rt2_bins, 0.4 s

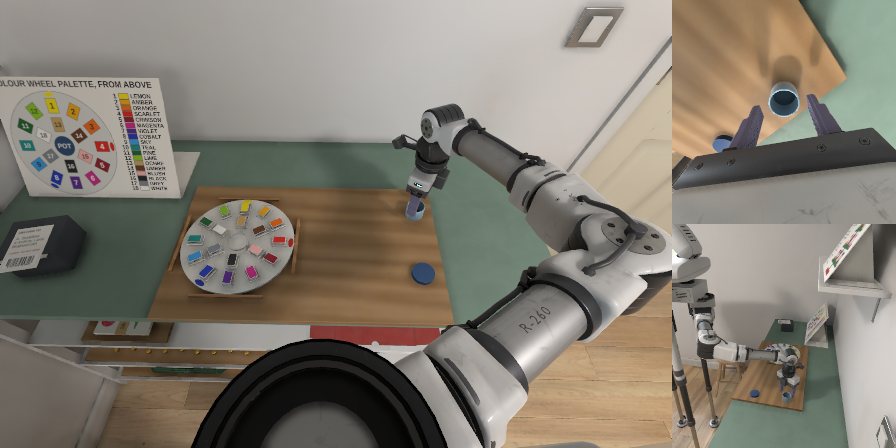R 736 -272 70, 0 0 -100, 79 -62 0, 62. Base. Head -7 53. Camera 243 -9 668, 60 -7 -80, -12 -99 0

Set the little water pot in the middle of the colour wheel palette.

0 128 128 112 128 128 128 112 128 128 128 128 128
